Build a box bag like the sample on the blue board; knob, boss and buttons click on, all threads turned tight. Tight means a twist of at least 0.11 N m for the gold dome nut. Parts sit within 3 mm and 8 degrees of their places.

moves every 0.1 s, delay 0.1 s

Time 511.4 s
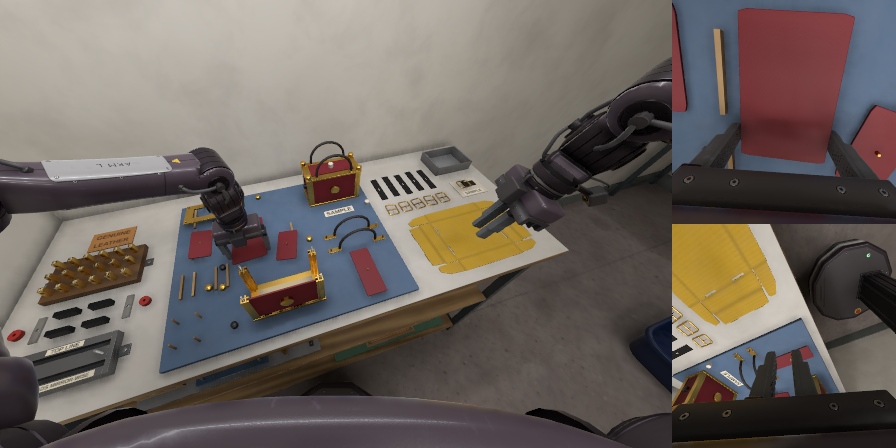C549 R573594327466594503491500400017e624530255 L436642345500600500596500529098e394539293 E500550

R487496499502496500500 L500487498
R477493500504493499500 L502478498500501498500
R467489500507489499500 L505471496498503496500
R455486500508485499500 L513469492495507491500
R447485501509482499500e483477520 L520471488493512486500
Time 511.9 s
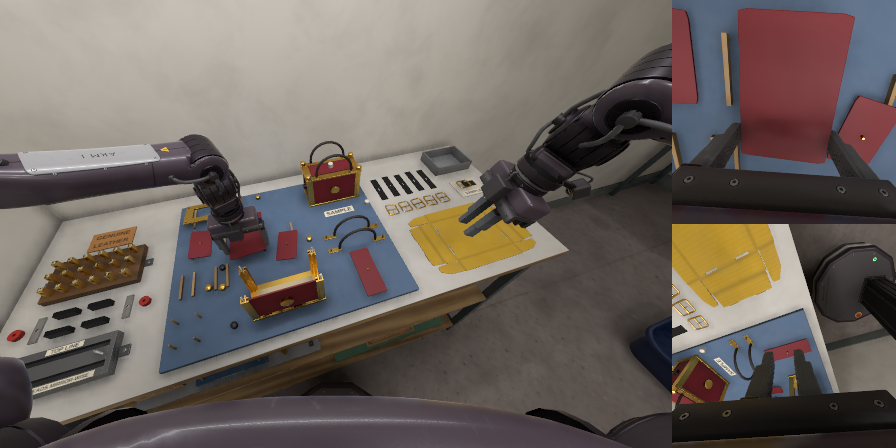C550 R561591327466594506505508400030e621526259 L438632344504600498597496526098e392535290 E500550

R442484502511480499500e479474522 L525471486493515483500
R441483502511480498500 L527471485493515481500
R441483501511480498500 L528471485494515479500
R441483502511479498500 L527471485495514478500
R441482502511479498500e464476525 L527470485495514478500e499498498
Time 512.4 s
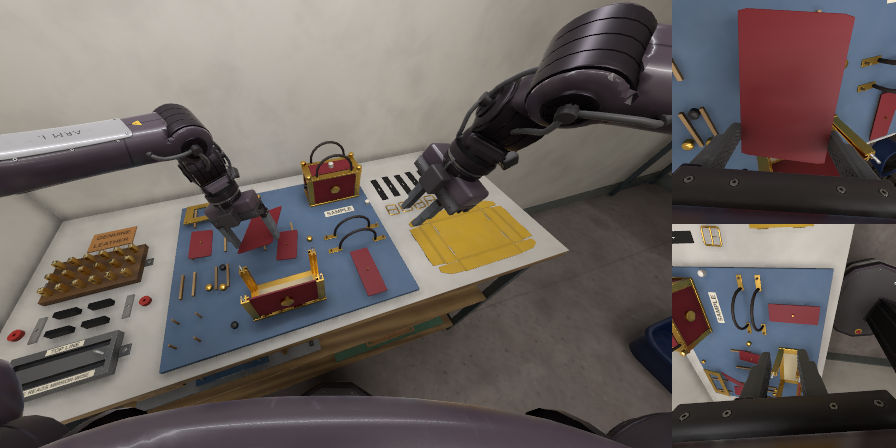C550 R529582329467594511543525413030e608512273 L453616337535591480593464501098e389534287 E500550

R442482502511480498500e460475522 L527470485496514478500
R444483502511481497500e458478520 L527469485498513477500
R446484502510481497500e457481518 L527469485499511477500
R453486501509484498500e461485513 L526470486499510477500
R463488500507487498500 L525471487500509478500
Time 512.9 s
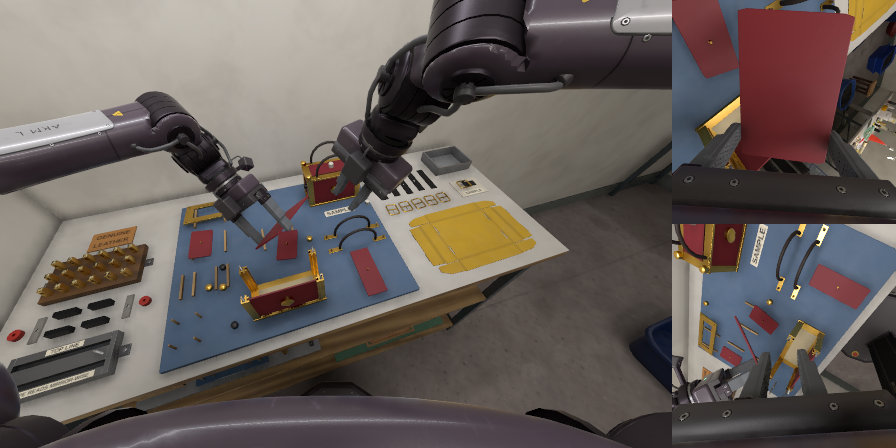C550 R500574330468593516571535439030e589501281 L467601329561571464571431484098e388534286 E500550

R476492500505491499500 L521475488500507481500
R487495500503495500500 L517480491500505485500
R496497499 L513487494501504490500
L508492496501502494500
R502500499500500500500 L504496497
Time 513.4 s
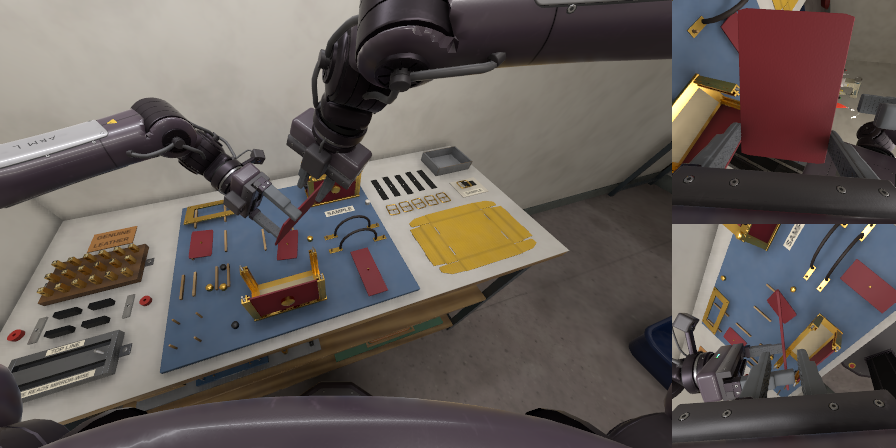C550 R488570331467593519580538453030e579498284 L477589324575548455542412476098e386540284 E500550

hold
L500499499500500500500
hold
hold
hold
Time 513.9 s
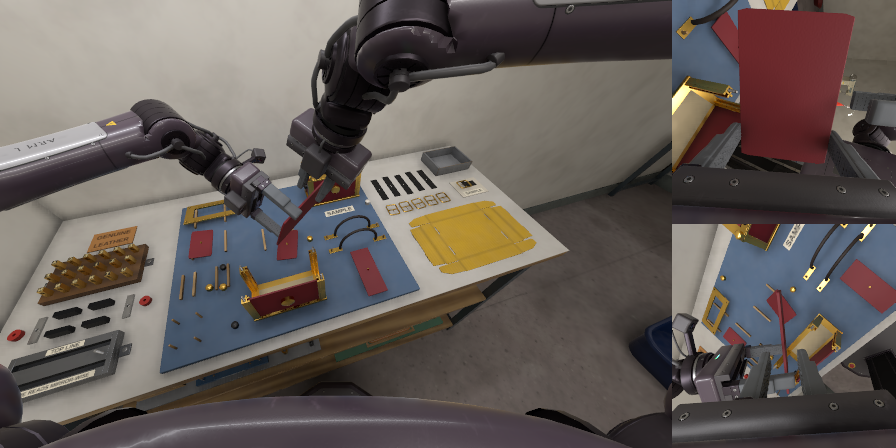C550 R488571331467593519580538453030e579498284 L477588324576547455540412476098e386540284 E500550

R502499498 L502500498
R503499498 L503500498
R503499499
L502499499
hold
hold
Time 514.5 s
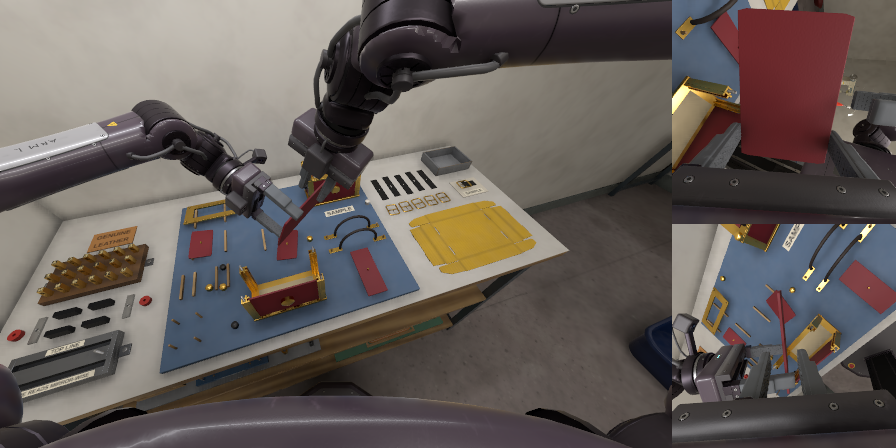C550 R488571331467593519580538453030e580498284 L478588324576547455540412476098e386540284 E500550

R500502499
R499506500
R497512501
R494516502
R493519503
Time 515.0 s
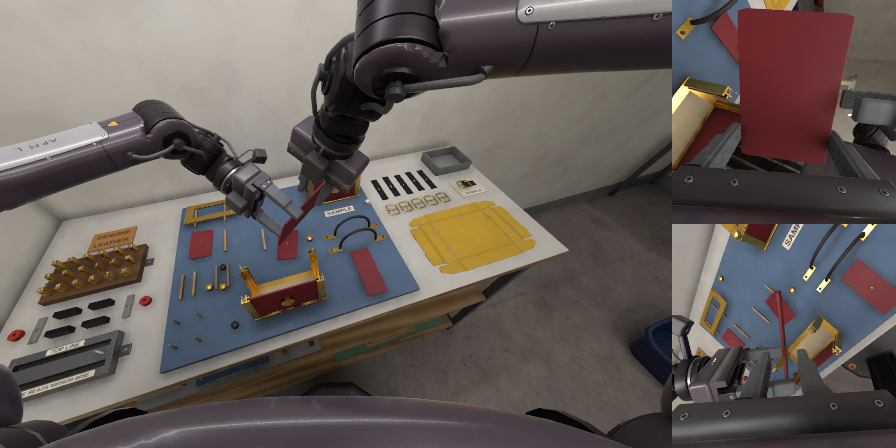C550 R486576332467593519580538453030e578500287 L478588324576547455540412476098e386540284 E500550

R494518503
R497513501
R499507500
R500503499500499500500
hold
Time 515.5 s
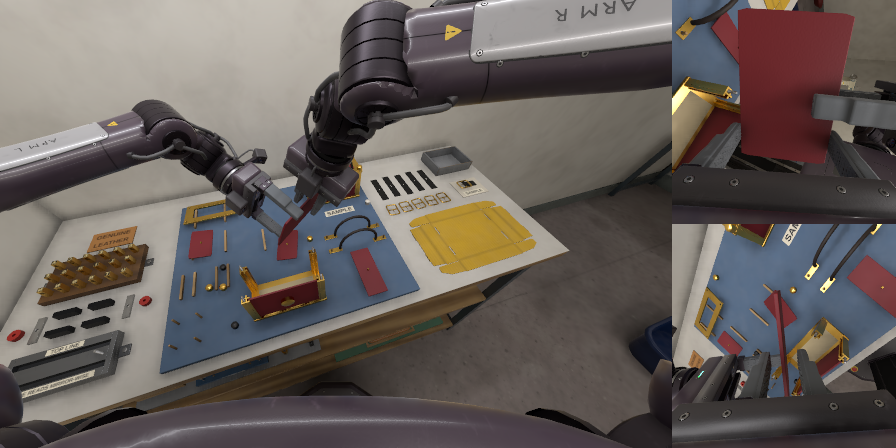C550 R484582333467593519580537453030e575502290 L478588324576547455540412476098e386540284 E500550

hold
R501499499500500500470
hold
hold
hold
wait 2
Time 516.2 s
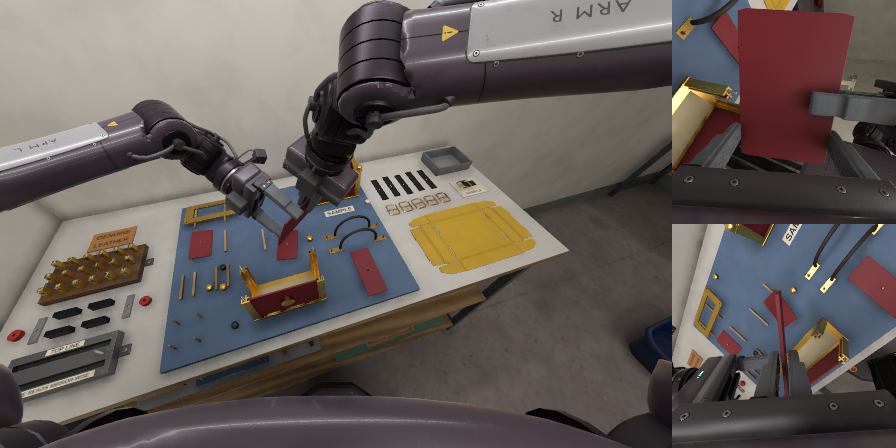C550 R484582333468593518580537453004e575502290 L478588324576547455540412476098e386540284 E500550

hold
hold
hold
L501499498500500500511
hold
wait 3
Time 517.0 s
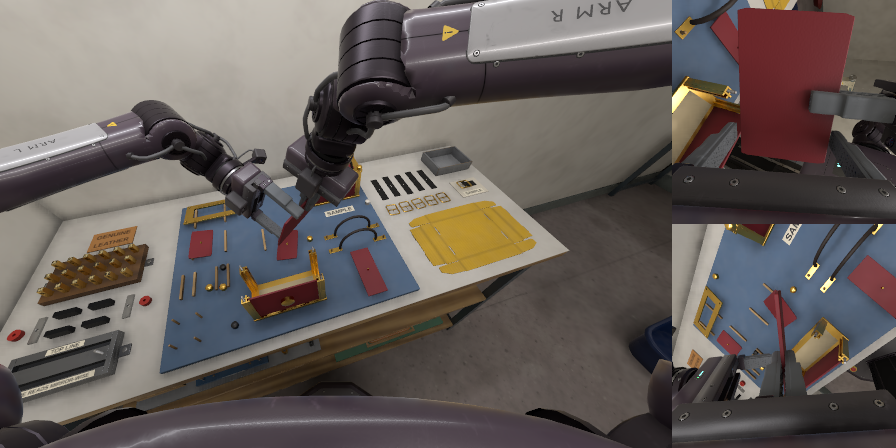C550 R484582333468593518580537453003e575502290 L478588324576547455540411476109e386540284 E500550

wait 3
L497497501
L492494504500500501460
L485491507499499502460
R501499498500501500500 L480490509497496504460
R499500497499503499500 L478494506492491511500
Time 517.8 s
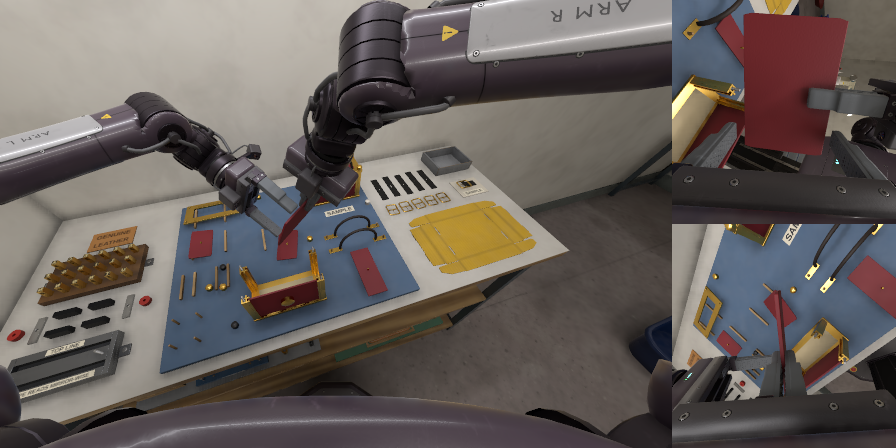C550 R484582333468593518580537453003e575502290 L474586326576547455542412477109e386538284 E500550

R496500496498505499500 L478500501488487517500
R493502493495509498500e482498503 L478504499486483519460
R489503491492514496500 L478505498486480520460
R484504489490519494500 L478505498486479520500e494492489
R480505486489523492500 L478506498486478520500e495489489
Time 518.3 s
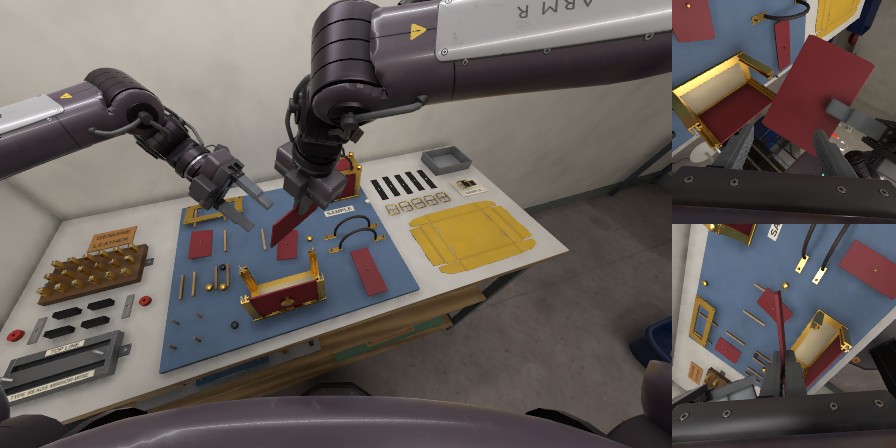C550 R480583331474595515574530439003e567501291 L460586328571561464568427511069e383534279 E500550

R479505485489525491500 L478505498487476519500e496490488
R480505485490525490500 L478505498487476518500e494494488
R482506486492523491500 L478505498488475517500e495496489
R485508488495519492500 L478505498489474516500e495495488
R492511492497512495500 L479504498490473515500e494498487
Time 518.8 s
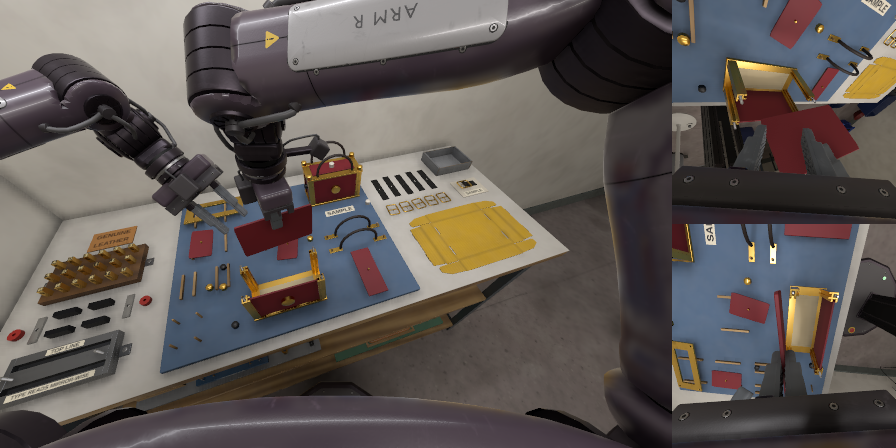C550 R468587323497600502537503407003e539504292 L446590328559578479569465564040e379530269 E500550

R497513496499505498500 L478504498490472515500
R501511498 L479504499491471514500
R502507499 L479504499492471513500
L478504498493472511500
R501500499 L478504498495473510500
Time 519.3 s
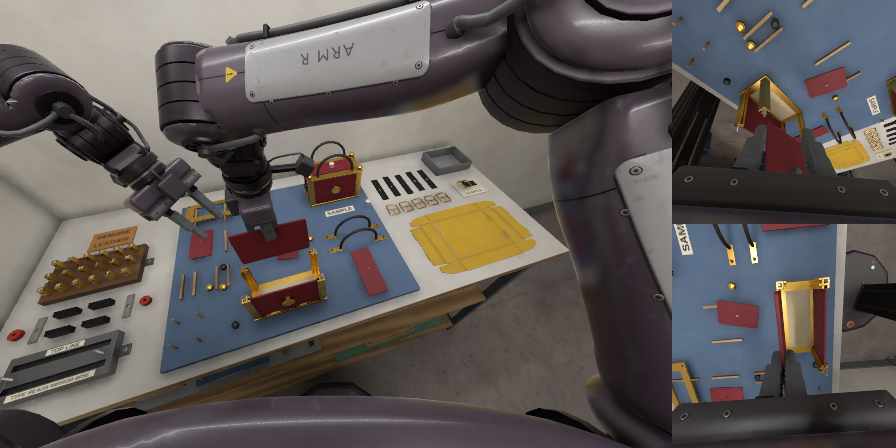C550 R466593322500600500530500405003e536507294 L435592328546588492534491594040e375532263 E500550

L482503499496476508500
L487502499497481506500
L492501499498488504500
L496500499499493502500
L499499499500497501500
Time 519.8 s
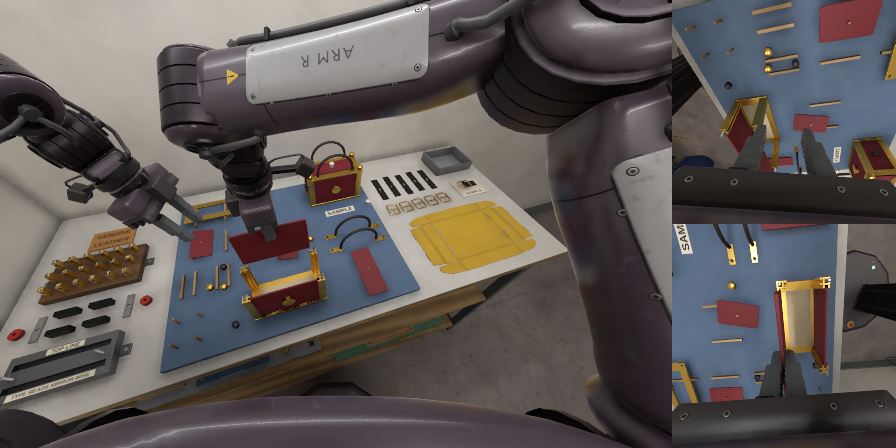C549 R466593322500600501530500405003e536507294 L425594328535594502494500600040e373535258 E500550

hold
hold
hold
hold
R501501499500501500500
R501502498
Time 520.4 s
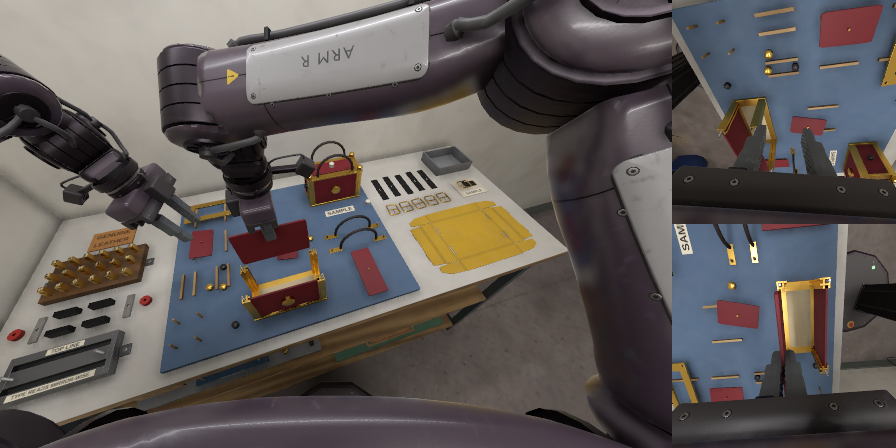C549 R466593322500600500530500405003e536507294 L425594328534594503492500600040e373535258 E500550

R501504498499500501500
R501504498
R502504499
R501504499
R501505498
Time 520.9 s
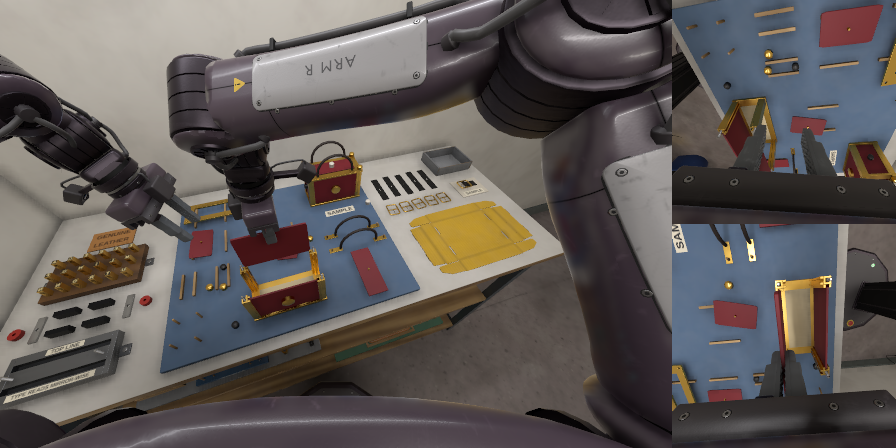C550 R466596322500600499530500405003e536508295 L425594328534594503492500600040e373535258 E500550

R501505498
R501504499
R501504499
R502504499
R502504499
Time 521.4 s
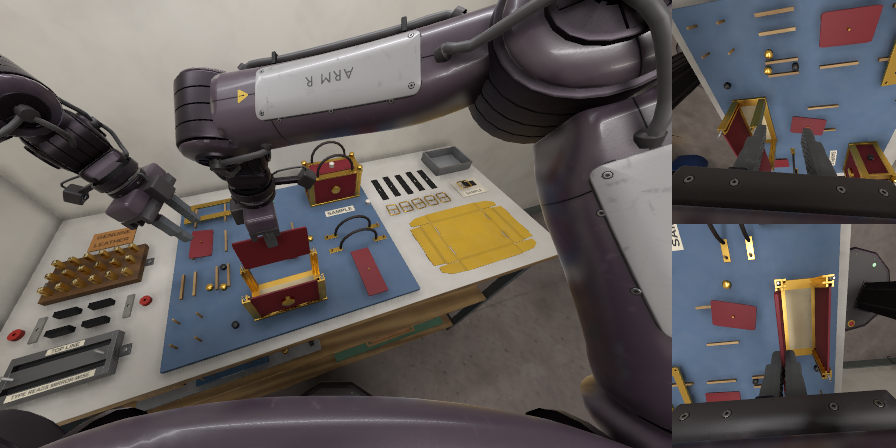C549 R466599322500600500530500405003e536510296 L425594328534594503492500600040e373535258 E500550

R501503499500501501500
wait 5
R501499498
hold
hold
R501502498
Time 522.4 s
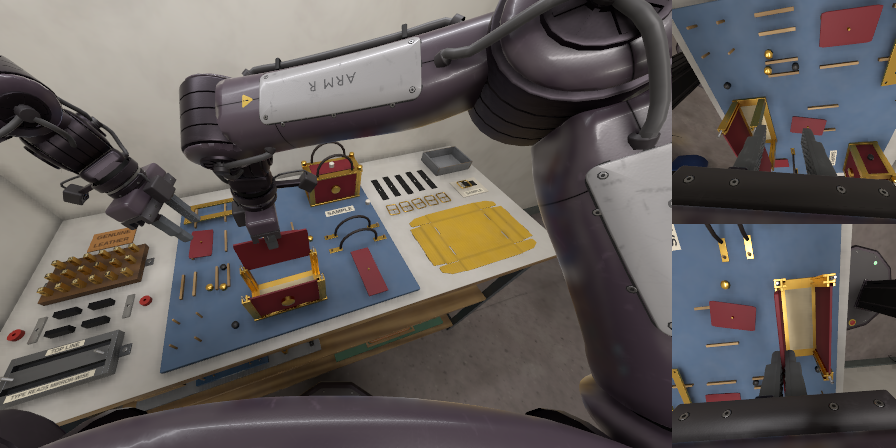C550 R466600322499600500529500404003e537511297 L425594328534594503492500600040e373535258 E500550

R501505498
R501510498
R501515498
R500521498
R500525499
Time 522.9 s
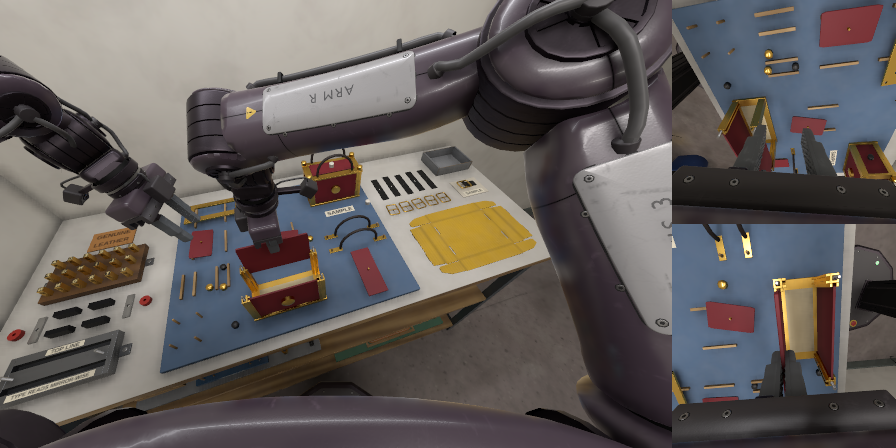C549 R466605322499600500529500404003e536514299 L425594328534594503492500600040e373535258 E500550

R501527499
R501526498e494513505
R501522498
R501517498
R501511499500500500500
